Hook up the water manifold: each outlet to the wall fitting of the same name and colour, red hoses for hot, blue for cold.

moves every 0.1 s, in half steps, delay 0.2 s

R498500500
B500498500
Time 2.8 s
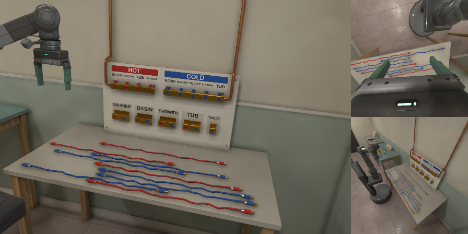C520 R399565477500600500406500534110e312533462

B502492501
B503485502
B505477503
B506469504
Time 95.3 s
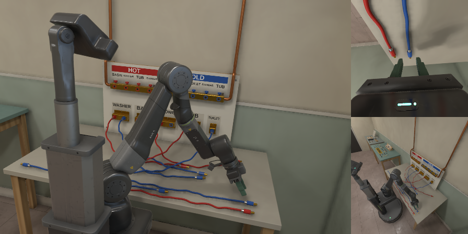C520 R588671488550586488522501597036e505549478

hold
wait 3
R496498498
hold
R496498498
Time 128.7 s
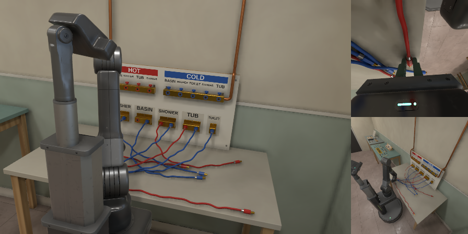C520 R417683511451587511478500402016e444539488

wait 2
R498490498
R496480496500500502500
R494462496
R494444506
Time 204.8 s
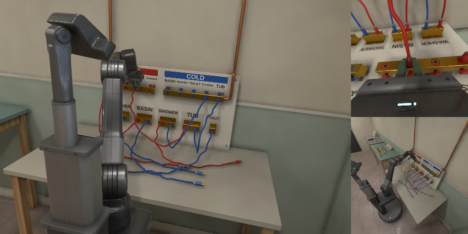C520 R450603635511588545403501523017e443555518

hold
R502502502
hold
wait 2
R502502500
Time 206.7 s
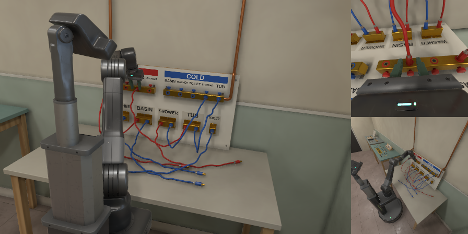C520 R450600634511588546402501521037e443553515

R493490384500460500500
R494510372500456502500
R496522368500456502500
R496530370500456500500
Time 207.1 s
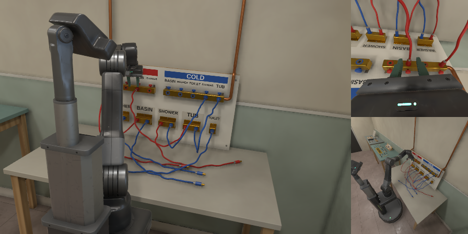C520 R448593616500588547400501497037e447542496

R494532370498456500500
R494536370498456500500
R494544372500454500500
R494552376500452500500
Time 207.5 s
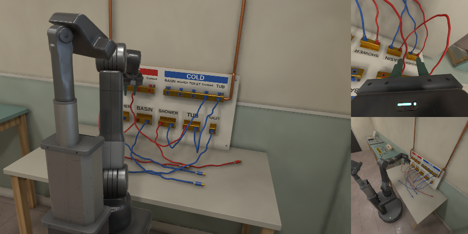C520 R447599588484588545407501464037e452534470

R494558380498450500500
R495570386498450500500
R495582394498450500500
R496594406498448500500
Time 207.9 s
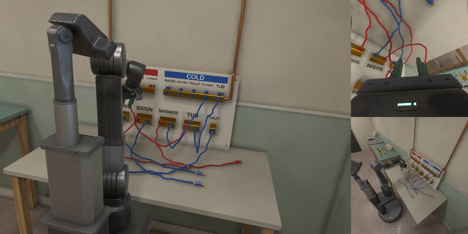C520 R445611560469588537425501434037e454533450

R499604418498446500500
R500614436498442502500
R501618456500440502500
R503614482500442500500
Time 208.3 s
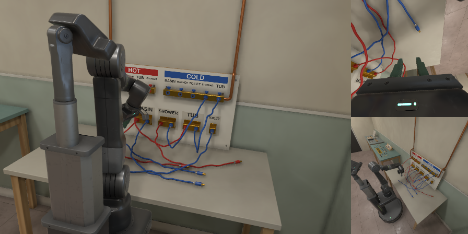C520 R444631539457588522456501410037e454533447

R502604502500448500500
R499582510500462500500
R494562506500478500500
R488550501500488500500
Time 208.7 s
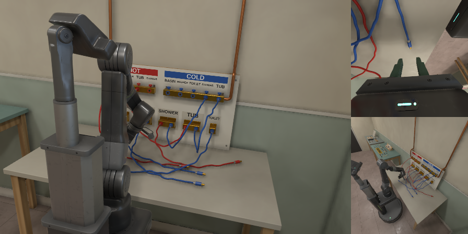C520 R445655534450587502497500400037e456535473

R484544499500492500500
R484534499
R486524499
R492512499
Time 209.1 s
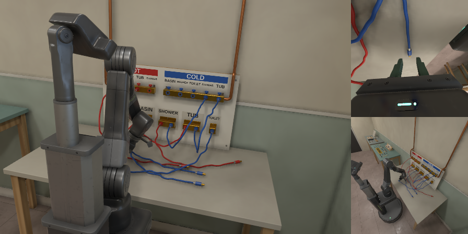C520 R442668535450587495509500400037e456539488

R498504498
hold
hold
hold
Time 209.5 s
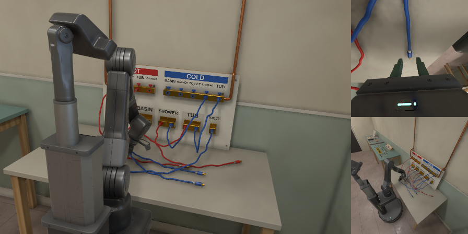C520 R440671535450587495509500400037e455540492

hold
hold
R498500500
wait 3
R496504498
R492512499500502500500
R484524497500504500500
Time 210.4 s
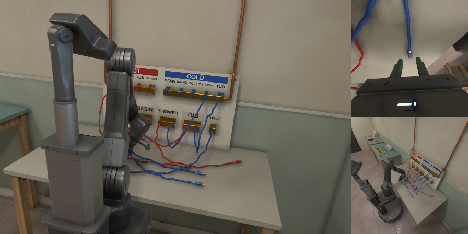C520 R440671535450587495509500400037e455540492

R478534495500506500500
R476538496
R478536495502502500500
R482526497
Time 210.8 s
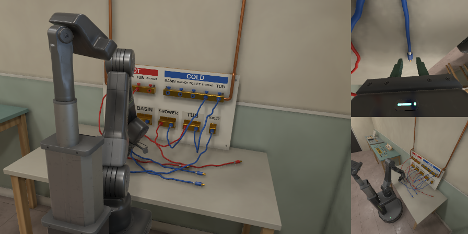C520 R437676535450587496507500400037e454542496

R490516499500502500464
R496508498
R500504498
hold
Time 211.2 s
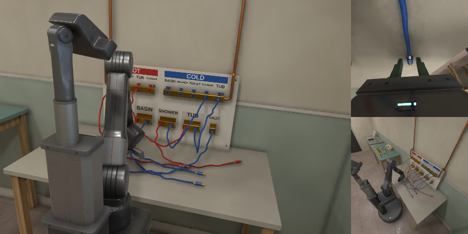C520 R433683535450587497505500400037e452545502

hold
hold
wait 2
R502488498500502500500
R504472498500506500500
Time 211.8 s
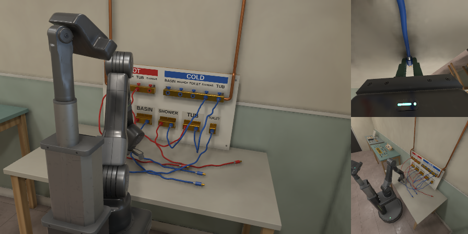C520 R433683535450587497505500400017e452545502

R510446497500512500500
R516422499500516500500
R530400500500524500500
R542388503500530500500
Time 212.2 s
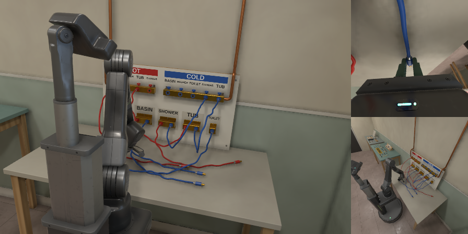C520 R434677534450587500500500400017e452541495

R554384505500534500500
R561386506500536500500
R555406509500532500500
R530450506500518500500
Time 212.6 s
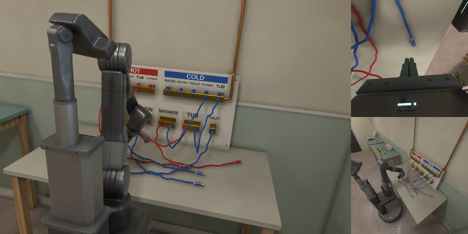C520 R443654535452587510479500402000e455534468

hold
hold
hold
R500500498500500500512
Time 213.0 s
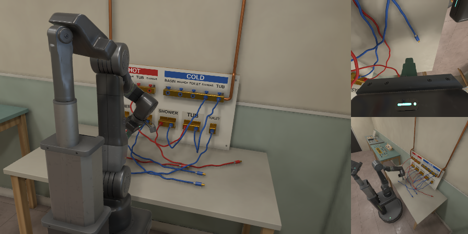C520 R450641536454587518464500407000e454533455

R498508498500494500500
R496520496500488500534
R492538495500478500500
R489554491500466500504
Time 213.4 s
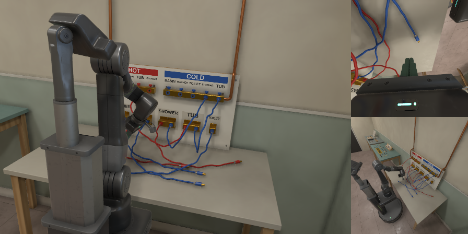C520 R450642536453587517466500406011e454533456

R487566489500458500500
R485572487500458500500
R483566489500466500500
R481554491500476500500
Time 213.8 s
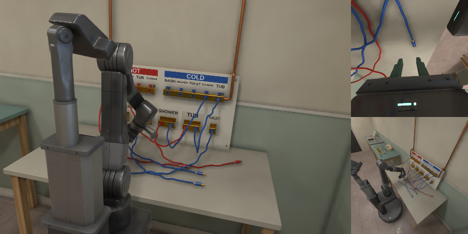C520 R448653534451587505489500401036e456534470

R482546493500488500500
R482540495500494500500
R484530497
R488520499
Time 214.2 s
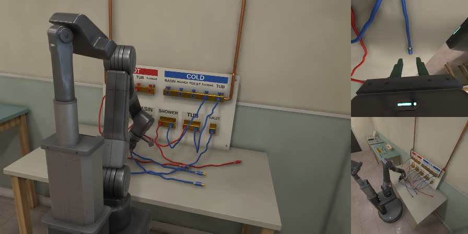C520 R444666532450587496508500400036e456538484

R492512499
hold
hold
hold
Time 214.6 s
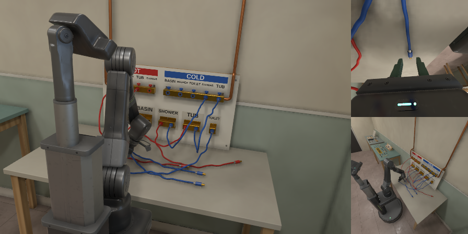C520 R441671532450587495509500400036e455539490

R496506498
R492514497
R488526495
R484534495
R480538495
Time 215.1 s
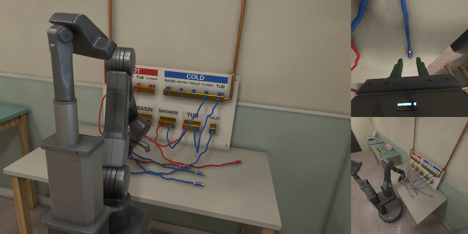C520 R440673532450587495509500400036e455540491

R480536497502502502500
R484526497
R490516497500500500464
R496508498
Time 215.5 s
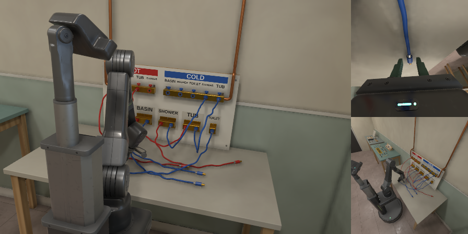C520 R436681531450586496509500400036e454543499

hold
R500500498
R500500498
hold
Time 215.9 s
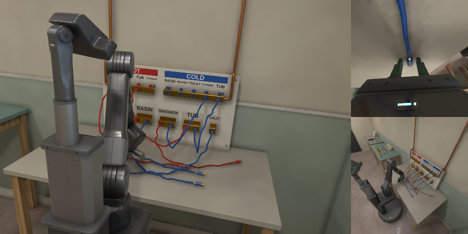C520 R434683531450586496509500400036e453545502

hold
hold
hold
R502486500500502500500
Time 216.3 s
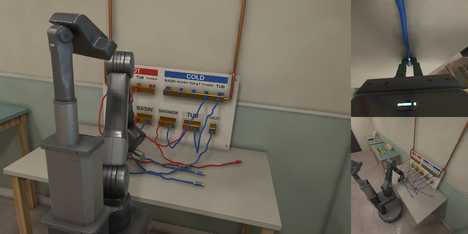C520 R434683531450586496509500400017e453545502

R504470500500506500500
R510446499500512500500
R518422499500518500500
R532400502500528500500
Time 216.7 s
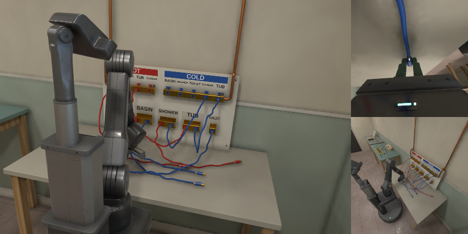C520 R435679531450587497505500400017e453543498

R545386507500536500500
R555382513500542500500
R563386518500548500500
R568390526500550500500
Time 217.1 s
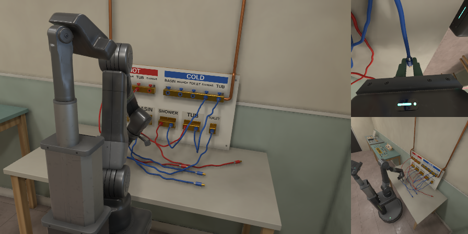C520 R443656533451587509482500402017e455535473

R572394530500548500500
R576398535500546500500
R579400543500544500500
R579404549498542498500
